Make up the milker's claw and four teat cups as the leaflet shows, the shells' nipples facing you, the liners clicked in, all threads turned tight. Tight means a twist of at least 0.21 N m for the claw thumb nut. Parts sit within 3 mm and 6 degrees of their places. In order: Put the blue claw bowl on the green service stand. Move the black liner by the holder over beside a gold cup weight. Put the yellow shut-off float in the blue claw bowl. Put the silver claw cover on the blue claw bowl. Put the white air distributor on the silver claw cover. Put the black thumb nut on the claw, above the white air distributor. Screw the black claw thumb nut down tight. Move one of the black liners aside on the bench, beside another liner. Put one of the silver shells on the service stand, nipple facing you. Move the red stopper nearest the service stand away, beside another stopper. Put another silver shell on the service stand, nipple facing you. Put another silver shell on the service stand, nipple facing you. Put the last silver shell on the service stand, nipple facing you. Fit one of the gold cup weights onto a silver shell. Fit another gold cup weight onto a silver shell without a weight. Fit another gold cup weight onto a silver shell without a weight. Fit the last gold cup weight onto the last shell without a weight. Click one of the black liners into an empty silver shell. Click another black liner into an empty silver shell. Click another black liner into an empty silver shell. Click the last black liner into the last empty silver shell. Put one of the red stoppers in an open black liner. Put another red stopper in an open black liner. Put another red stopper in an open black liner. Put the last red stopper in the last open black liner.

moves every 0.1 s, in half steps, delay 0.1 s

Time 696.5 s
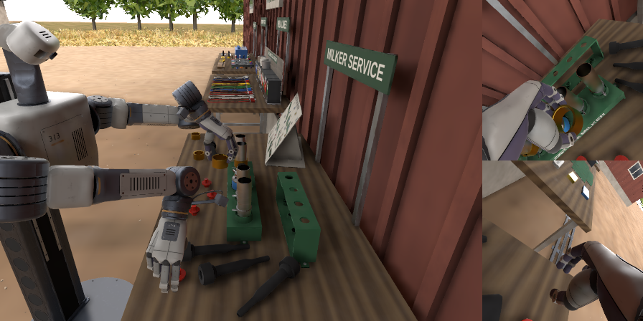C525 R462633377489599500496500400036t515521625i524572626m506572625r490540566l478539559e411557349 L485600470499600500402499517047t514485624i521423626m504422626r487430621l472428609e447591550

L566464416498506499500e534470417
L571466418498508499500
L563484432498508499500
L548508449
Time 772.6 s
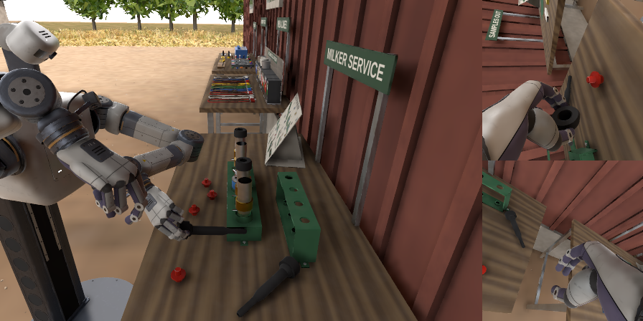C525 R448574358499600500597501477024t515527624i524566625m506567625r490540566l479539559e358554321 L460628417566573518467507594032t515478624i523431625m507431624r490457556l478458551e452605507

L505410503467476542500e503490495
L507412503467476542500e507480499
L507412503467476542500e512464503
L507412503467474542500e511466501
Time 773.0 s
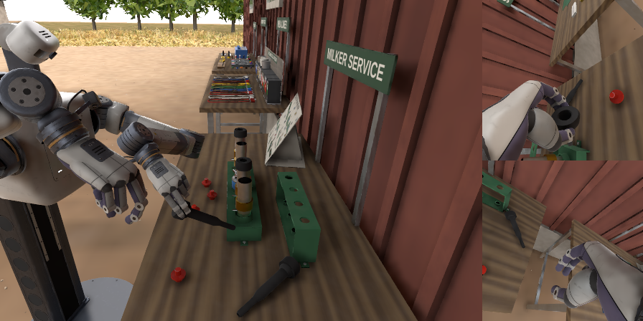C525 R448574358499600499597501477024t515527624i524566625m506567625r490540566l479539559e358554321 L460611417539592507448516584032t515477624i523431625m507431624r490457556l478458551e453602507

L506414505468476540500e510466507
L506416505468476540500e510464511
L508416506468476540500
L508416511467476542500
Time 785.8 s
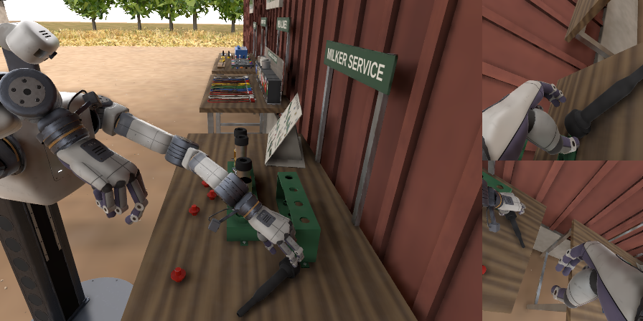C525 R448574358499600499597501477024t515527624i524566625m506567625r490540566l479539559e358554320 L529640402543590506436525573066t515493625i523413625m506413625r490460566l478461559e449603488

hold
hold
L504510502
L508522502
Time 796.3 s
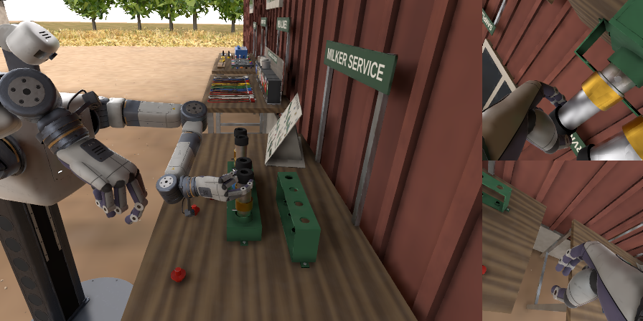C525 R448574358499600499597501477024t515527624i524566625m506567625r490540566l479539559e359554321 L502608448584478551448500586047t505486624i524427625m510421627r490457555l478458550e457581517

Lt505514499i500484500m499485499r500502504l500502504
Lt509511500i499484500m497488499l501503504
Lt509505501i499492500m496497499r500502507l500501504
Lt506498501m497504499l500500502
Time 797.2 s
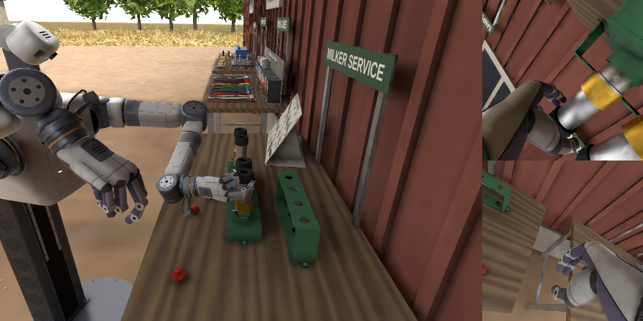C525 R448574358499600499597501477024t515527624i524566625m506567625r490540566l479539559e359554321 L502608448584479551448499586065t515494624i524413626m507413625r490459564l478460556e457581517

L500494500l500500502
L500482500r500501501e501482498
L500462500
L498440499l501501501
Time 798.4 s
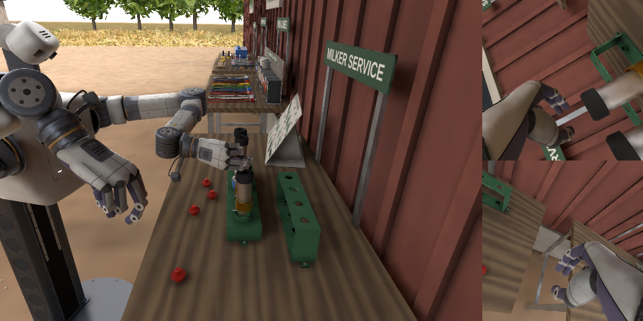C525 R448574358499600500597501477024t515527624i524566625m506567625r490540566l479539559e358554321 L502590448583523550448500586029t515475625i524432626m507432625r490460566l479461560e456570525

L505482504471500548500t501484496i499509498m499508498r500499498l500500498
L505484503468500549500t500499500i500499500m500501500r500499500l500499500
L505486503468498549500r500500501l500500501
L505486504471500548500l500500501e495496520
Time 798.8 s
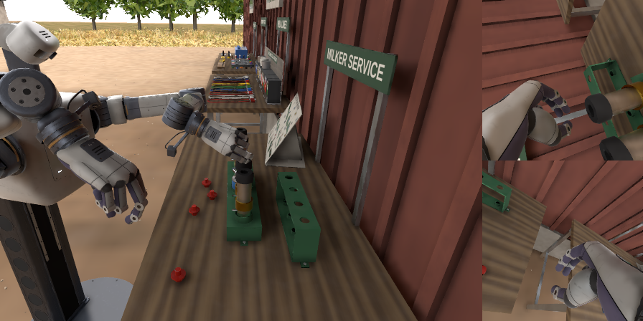C525 R448574358499600500597501477024t515527624i524566625m506567625r490540566l479539559e358554321 L503588448569559542448500585016t515468623i523437625m506436624r490459565l479461559e455569530

L505484504471500548500
L506484505470500550500
L507488503470500550500
L508488506470500550500
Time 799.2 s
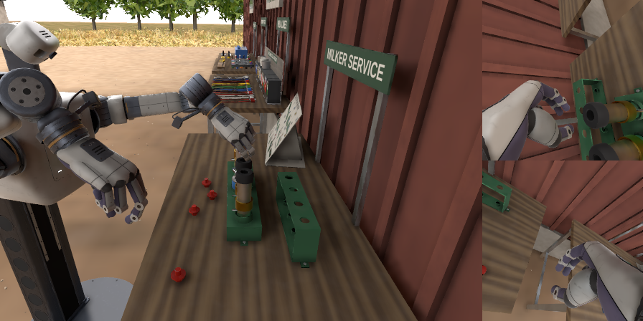C525 R448574358499600499597501477024t515527624i524566625m506567625r490540566l479539559e358554320 L503586449543586526448500585024t515472624i524433626m507434625r490460566l479461560e455569533

L508488506469500547500
L508488506469500547500
L506496505473500543500
L505504503481500531500
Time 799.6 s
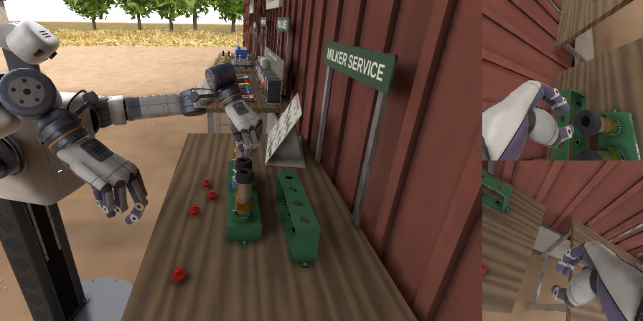C525 R448574358499600499597501477024t515527624i524566625m506567625r490540566l479539559e358554320 L503584449512599506448501585024t515472624i524433626m507434625r490460566l479461560e455572534

L502508501490500517500
hold
hold
L500500500
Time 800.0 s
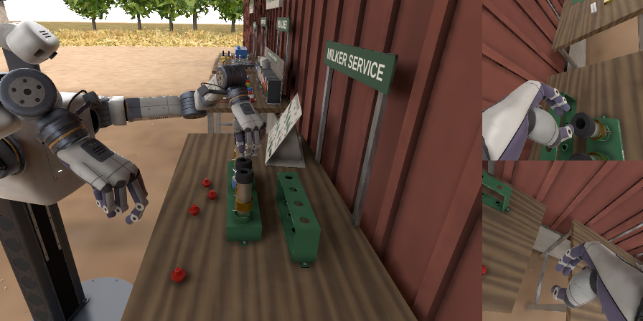C525 R448574358499600499597501477024t515527624i524566625m506567625r490540566l479539559e358554320 L503585449500600500448501585024t515472624i524433626m507434625r490460566l479461560e455574533

hold
L500504500
L500512500
L500524500
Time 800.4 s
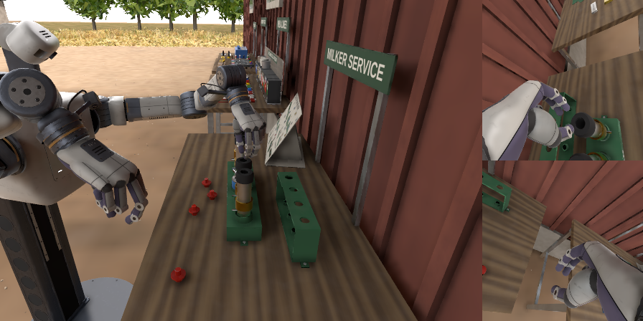C525 R448574358499600499597501477024t515527624i524566625m506567625r490540566l479539559e358554320 L503585449501600500448501585024t515472624i524433626m507434625r490460566l479461560e455574533

L500538500
L500548500
L500544500
L500534500
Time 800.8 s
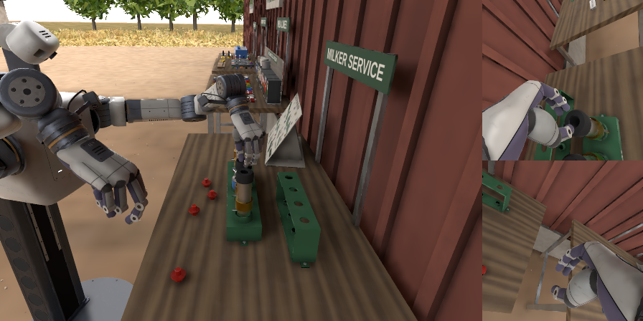C525 R448574358499600499597501477024t515527624i524566625m506567625r490540566l479539559e358554320 L503593449501600500448501585024t515472624i524433626m507434625r490460566l479461560e454578535

L500520500
L500508500
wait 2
L500500500
L500504500
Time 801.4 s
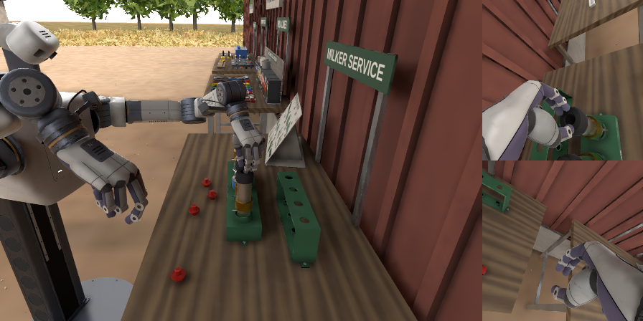C525 R448574358499600499597501477024t515527624i524566625m506567625r490540566l479539559e358554320 L503597449501600500448501585024t515472624i524433626m507434625r490460566l479461560e454581536

L500508500e498498504
L500510500e500498504
L500512500
L500514500
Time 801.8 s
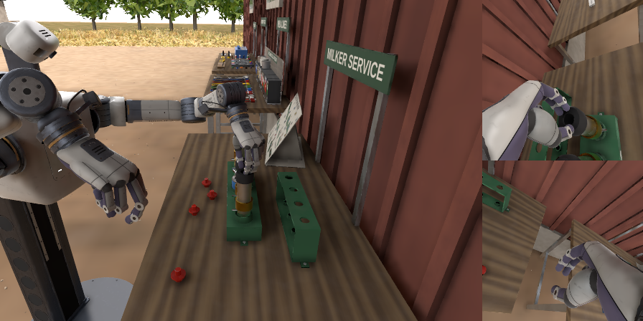C525 R448574358499600499597501477024t515527624i524566625m506567625r490540566l479539559e358553320 L503598449501600499448501585024t515472624i524433626m507434625r490460566l479461560e454580536

L502518501
L502522501
L502528501501500503500
L502532501i500501500
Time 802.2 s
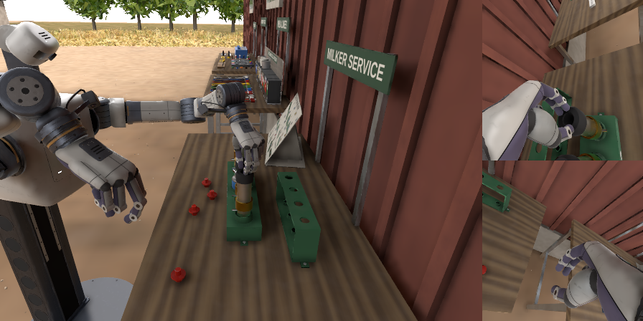C525 R447574358499600499597501477024t515527624i524566625m506567625r490540566l479539559e359554321 L503598449501600499448502585024t514473624i523434625m507434625r490460566l479461560e454581537

L502536501
L502540501m500499500
L504546502t502500500
L503548504i501500500
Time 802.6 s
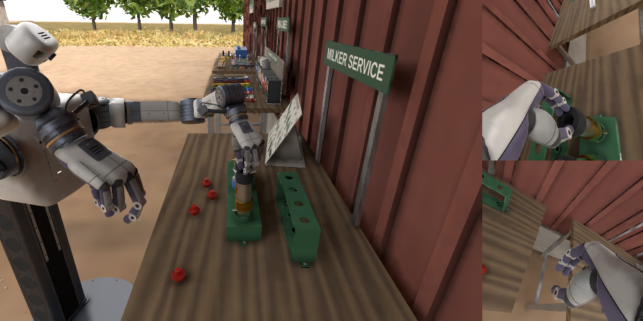C525 R447574358499600499597501477024t515527624i524566625m506567625r490540566l479539559e359554321 L503598449502600498447503585024t514473624i523435625m506435625r490460566l479461560e454582537

L503552504
L504554502t502499500i501499500
L504556502t502493499i500502500m500502500r500500498l500500499
Lr500500497l500500498
L507506499500500500500
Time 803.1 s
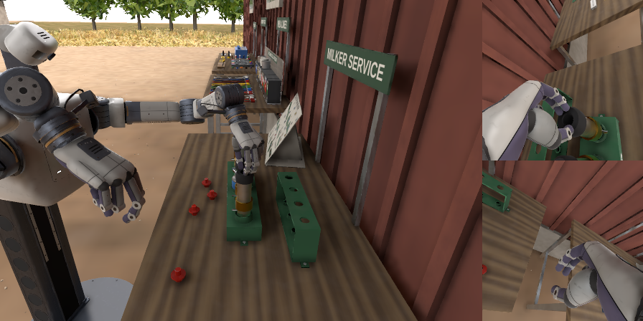C525 R447574358499600499597501477024t515527624i524566625m506567625r490540566l479539559e359554321 L503599449502600497447504585024t514473624i523434624m507434624r490460566l479461560e454582537

Ll500500498
Lr500499499
hold
hold
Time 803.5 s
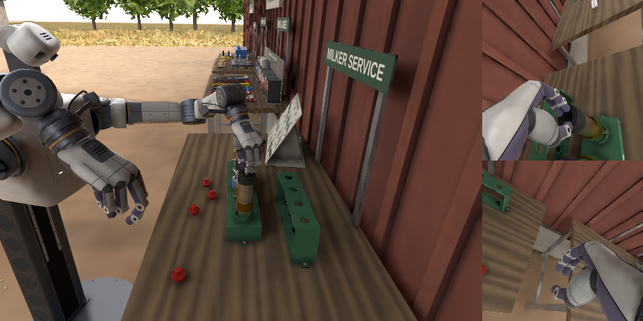C525 R448574358499600499597501477024t515527624i524566625m506567625r490540566l479539559e359554321 L504598449503600497447504585016t515467623i523436625m507436624r490460563l478461557e454582537

hold
Lt500506502i500498501m500498501r500500502l500500502
Lt500508502
Lt500508502
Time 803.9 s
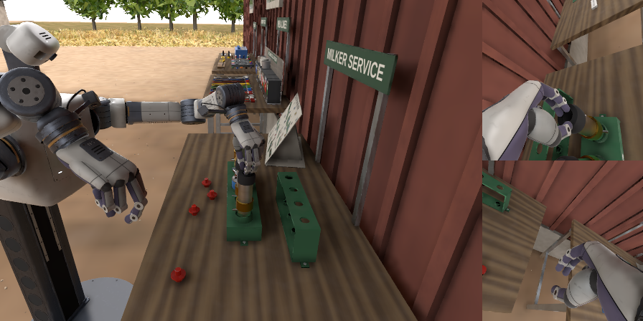C525 R448574358499600499597501477024t515527624i524566625m506567625r490540566l479539559e359554321 L504598449503600497447504585017t515468623i523435625m507436625r490459563l478461557e454582537

Lt500504501r500500502l501500501
Lr500501501
L504506500
L504496502
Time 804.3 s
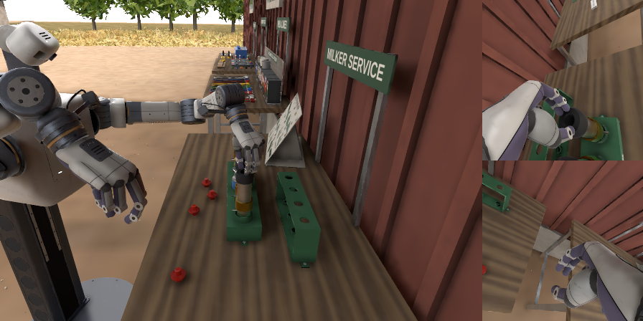C525 R447574358499600499597501477024t515527624i524566625m506567625r490540566l479539559e359554321 L503598448503600497447504585026t515475625i523434626m507434625r490459566l479461559e454582537

L501482503t500502500i500497500m500497500
L487464509
L467456518499500502500t500500499
L440482534t500499499
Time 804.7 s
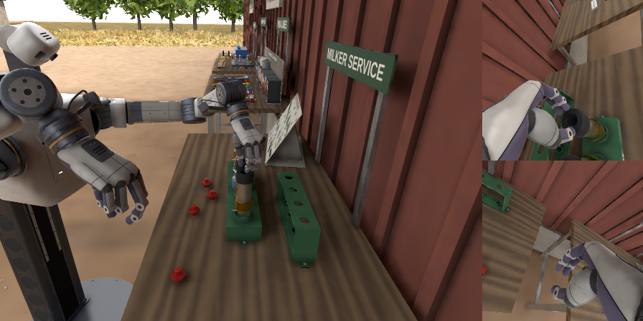C525 R448574358499600500597501477024t515527624i524566625m506567625r490540566l479539559e359554321 L503595449502600497447504585030t515477625i523432626m507432625r490460566l479461559e454580537

L417518545502500501500
L407542554t500499500e461522583
L406546555501502503500e456518585
R500502500 L407554552503502504500
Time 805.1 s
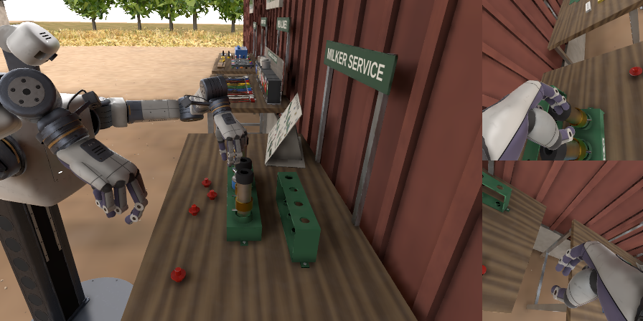C525 R448574358499600500597501477024t515527624i524566625m506567625r490540566l479539559e359554321 L488596457502600498447503585030t515476624i523431626m507431625r490460566l479461559e449582549

L414566546503500504500
L427580539
L437592535501500503500
L449602529
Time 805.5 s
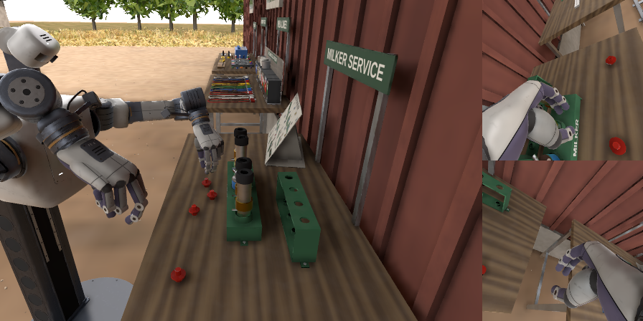C525 R448574358499600500597501477024t515527624i524566625m506567625r490540566l479539559e359555321 L471609467501600499447502585029t515475624i523431626m507431625r490460566l479461559e439587564

L458604524503502504500
L467598518
L476590513
L488568508
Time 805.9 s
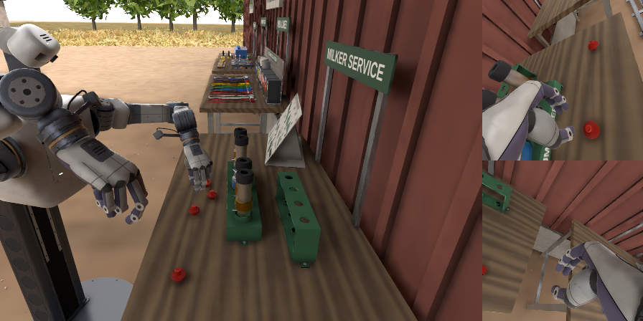C525 R448574358499600500597501477024t515527624i524566625m506567625r490540566l479539559e359555321 L462629472499600500448500585029t515475624i523431626m507431625r490460566l479461559e430594572

L496544503
L500522500
hold
hold
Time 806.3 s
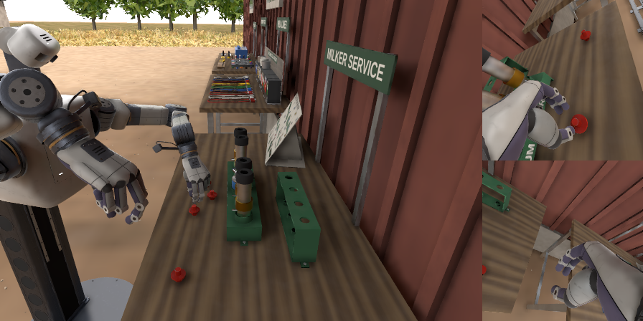C525 R448574358499600499597501477024t515527624i524566625m506567625r490540566l479539559e359555321 L460639473499600500448499585029t515475624i523431626m507431625r490460566l479461559e427597574

hold
L497508501
L496520500500498500500
L496534500
L498540499
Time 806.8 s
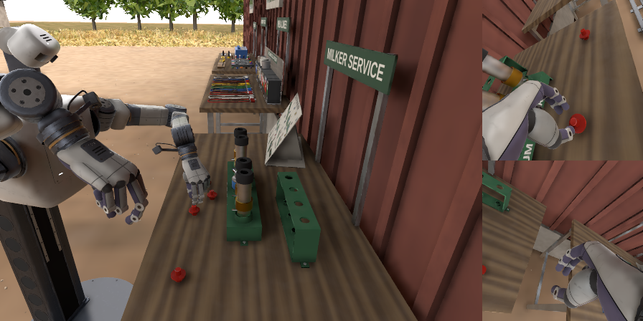C525 R448574358499600499597501477024t515527624i524566625m506567625r490540566l479539559e359555321 L460641473499600500448500585029t515475624i523431626m507431625r490460566l479461559e427598574

L500534500
L500526500
L500514500499500497500
hold
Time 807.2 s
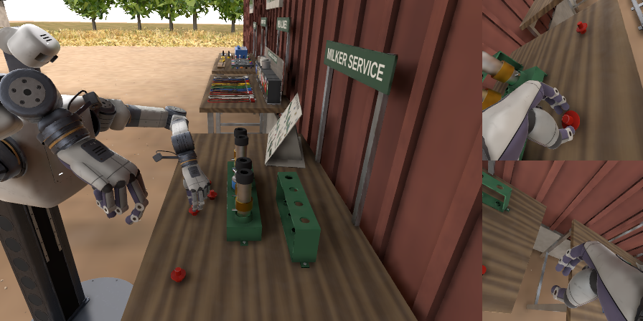C525 R448574358499600499597501477024t515527624i524566625m506567625r490540566l479539559e359555321 L459648473499600500447499585029t515475624i523431626m507431625r490460566l479461559e426601574

hold
Lt500495500i500505500m500505500
hold
Lt500495500i500506500m500505500
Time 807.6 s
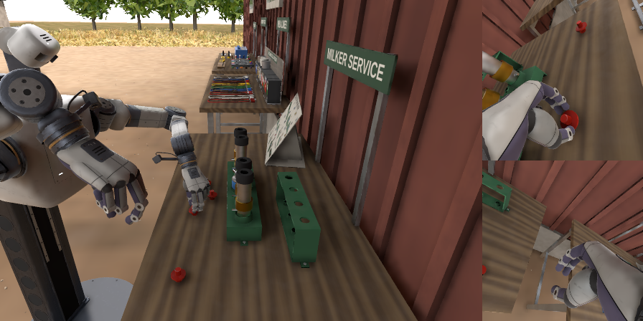C525 R448574358499600499597501477024t515527624i524566625m506567625r490540566l479539559e359555321 L459649473500600500447500585027t515474624i523432626m507432625r490460566l479461559e426601574

Lt500496500i500506500m500505500
Lt500496500i500506500m500505500
Lt500496500i500506500m500505500
Lt500496500i500506500m500506500
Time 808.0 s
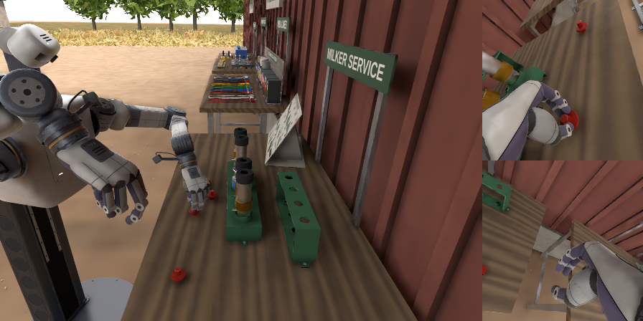C525 R448574358499600499597501477024t515527624i524566625m506567625r490540566l479539559e359555321 L459648473500600500447500585014t515468624i524440626m507439626r490460566l479461559e426601574

Lt499500500i500506500m500503500
Lt500497499i500502499m500502499
Lt501490497i499503498m499503498r500499499l500500499
Lt502485495i499504497m499505497r500500497l500500497
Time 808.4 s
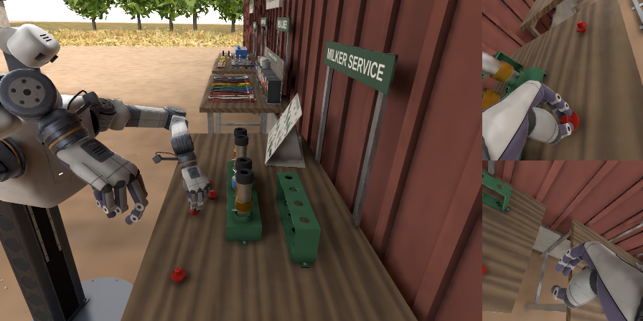C525 R448574358499600499597501477024t515527624i524566625m506567625r490540566l479539559e359555321 L459648473500600500447500585010t515469625i524445626m507442626r490460566l479461559e426601574

Lt501488497m500504498
Lm500506497r500500497
Lt500491498i499505499r500500497l501499498
Ll501499498
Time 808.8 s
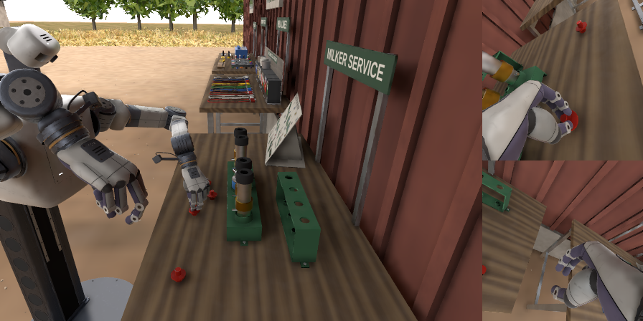C525 R448574358499600499597501477024t515527624i524566625m506567625r490540566l479539559e359555321 L459648473500600500447500585008t516465624i524444625m506442626r491460563l479461557e426601574

Lr500500497l501499498
Lt501490497l500500498
Lr499500497l500500498
L500492500
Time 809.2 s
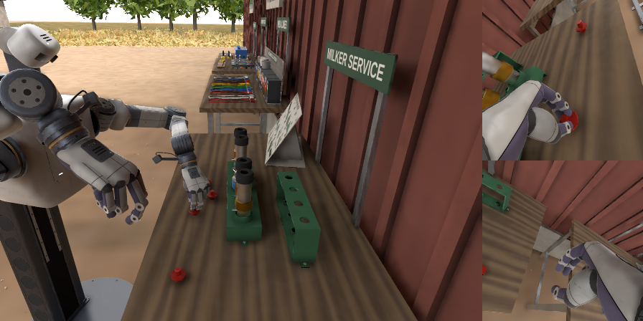C525 R448574358499600499597501477024t515527624i524566625m506567625r490540566l479539559e359555321 L459648473500600500447500585008t515466625i524445625m506442625r491460560l479460554e426601574

L500480500r500499498l500499498
L502456501
L503428499
L510404498r499499499l500499499
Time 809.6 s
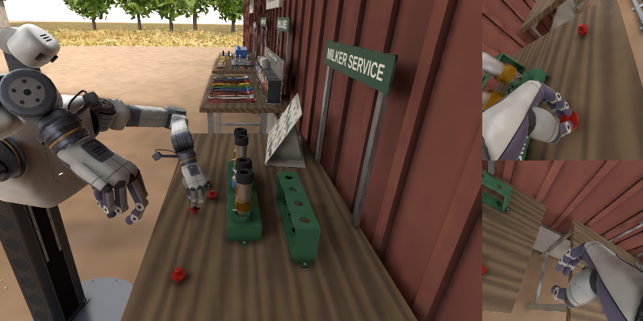C525 R448574358499600499597501477024t515527624i524566625m506567625r490540566l479539559e359555321 L459644473500600500447500585008t515466624i524445625m506442625r490459557l479459552e426600574

L519390498
L529386498
L534384498r500498499e532456478
L541388497
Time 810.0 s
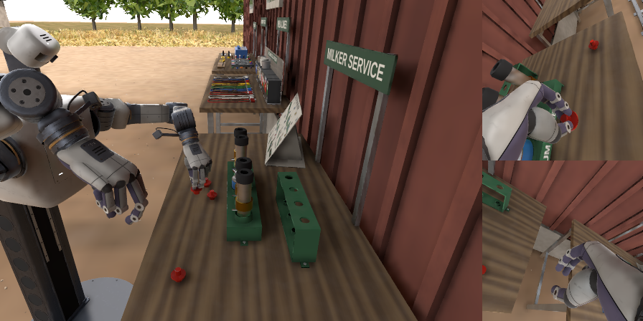C525 R448574358499600499597501477024t515527624i524566625m506567625r490540566l479539559e359555321 L463623473500600500447501585008t515466624i524445625m506442625r490459556l478458551e430593572

L551392495
L564402495
L580412493
L592426492
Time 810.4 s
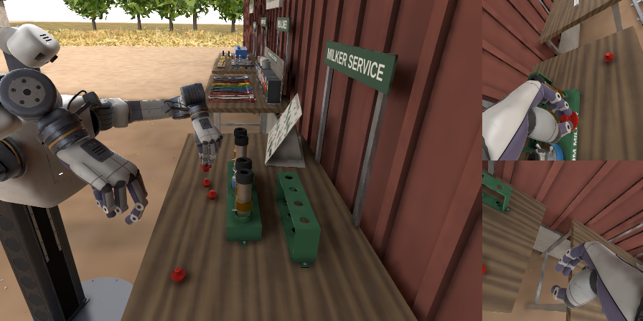C525 R448574358499600499597501477024t515527624i524566625m506567625r490540566l479539559e359555321 L473601472500600500447500585008t515466624i524445625m506442625r490457556l478458551e438585566

L601438492t501488496
L603454493t501487496i498506498
L597470495t501486495m500508497e530476450
L575492495i498507497
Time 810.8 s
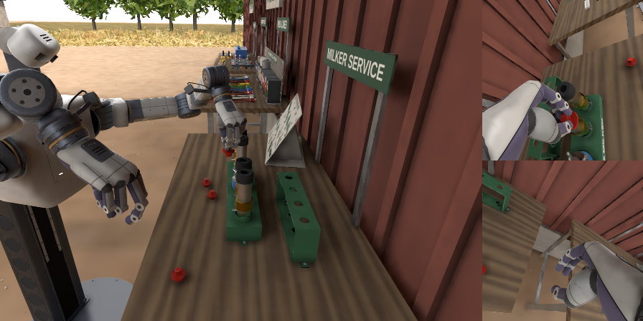C525 R448574358499600499597501477024t515527624i524566625m506567625r490540566l479539559e359555321 L493588471500600500447500585007t515465624i524445626m506442625r490457556l478458551e446580554

L541514497
L513524500
Lt501488496i499505498m499507497
L499504502t501490497i499504499m499505498
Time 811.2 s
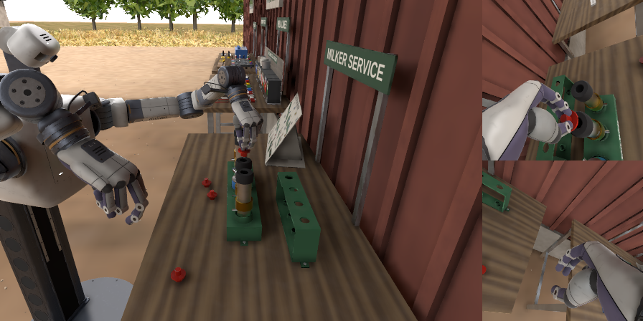C525 R448574358499600499597501477024t515527624i524566625m506567625r490540566l479539559e359555321 L503589470500600500447500585007t515466624i524445625m507442626r490457556l478458551e449579549

hold
hold
L501504498499500497500i499505498m500506497
L499506497
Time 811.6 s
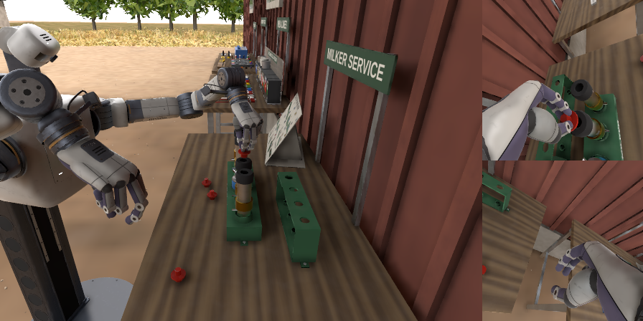C525 R448574358499600499597501477024t515527624i524566625m506567625r490540566l479539559e359555321 L503590470500600500447500585008t516465624i524444626m506442626r490457556l478458551e449579550

L497510496499500497500
L497510496500500496500
L498512499
L500512500
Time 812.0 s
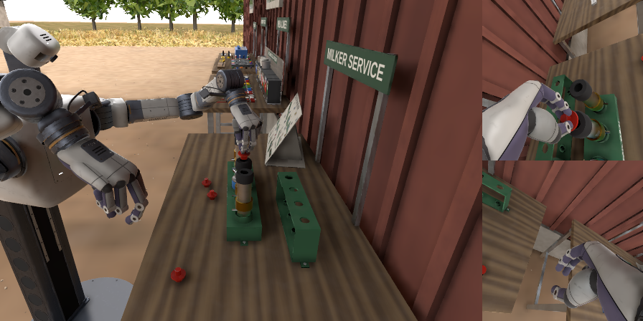C525 R448574358499600499597501477024t515527624i524566625m506567625r490540566l479539559e359555321 L502591469503600499447502585007t516466624i524445625m506442625r490457556l478458551e448580551

L500512500
L500508500
L500504500
hold
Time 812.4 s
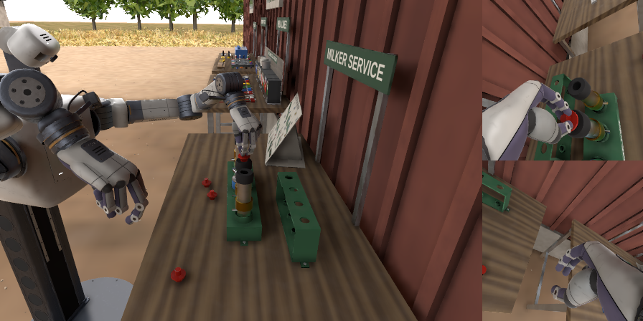C525 R448574358499600499597501477024t515527624i524566625m506567625r490540566l479539559e359555321 L502593469503600499447502585007t516466624i524445625m506442625r490457556l478458551e448582551

R500500500
Lt501488496i499505498m500507497
Lt501487496i498506498
L501502498503500504500t501486496m499508497
L502500496510500507500
L503500495514500509500
L504500495514500509500t501488496i499505498m500506497
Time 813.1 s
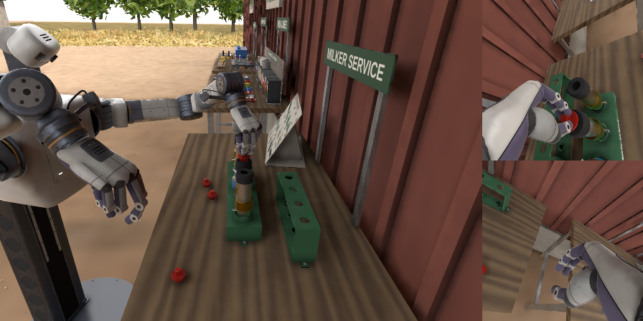C525 R448574358499600499597501477024t515527624i524566625m506567625r490540566l479539559e359555321 L502593469501600502447499585007t515465624i523445625m506442625r490457556l478458551e449581550

L504500495510500507500t501491497
L502502496
L501504498501500498500t500490497i499504499
L499502502494500495500m500505498
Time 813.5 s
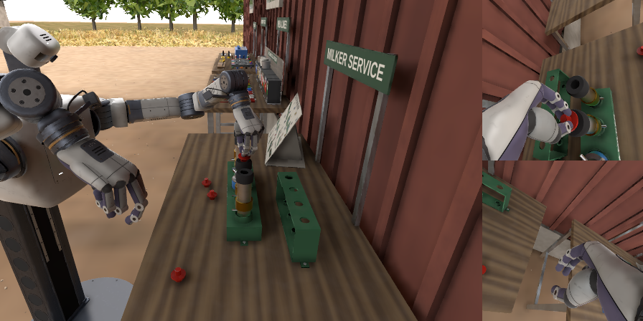C525 R448574358499600499597501477024t515527624i524566625m506567625r490540566l479539559e359555321 L503594469496600509447490585008t516466624i523445625m506442625r490457556l478458551e451578545

L497502505488500492500
L497502507485500491500
L497502507486500491500t500489496i499505498m500506497
Lt501488496i499506498m500507497
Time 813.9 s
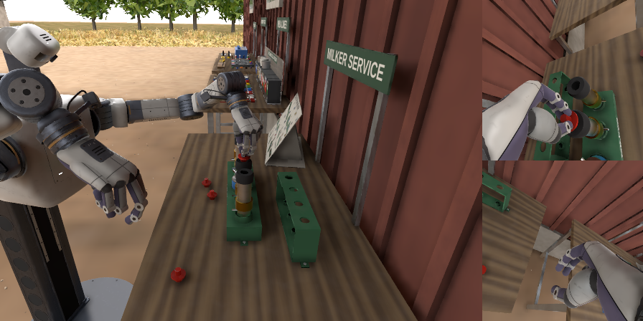C525 R448574358499600500597501477024t515527624i524566625m506567625r490540566l479539559e359555321 L503594469501600502447499585008t515465624i523444626m506442626r490457556l478458551e449581549

Lt501486495i499507497m500508496
Lt501487496
hold
Lt501484495i498508497m499510496
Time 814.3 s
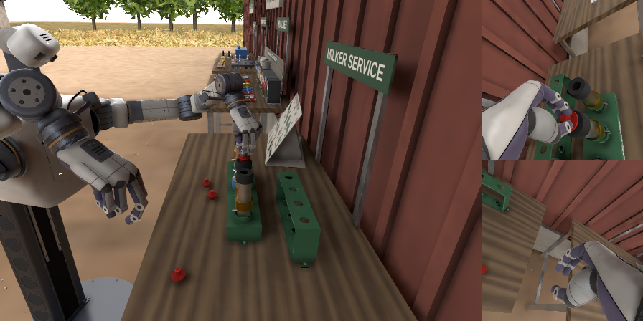C525 R448574358499600500597501477024t515527624i524566625m506567625r490540566l479539559e359555321 L502594469503600499447503585007t516465624i524444625m507442625r490457556l478458551e448582551

L500504500t502475490i497512495m499514493r500500501
L500506500t502474489i497513495
L500510500m499515493
L500516500r500500499
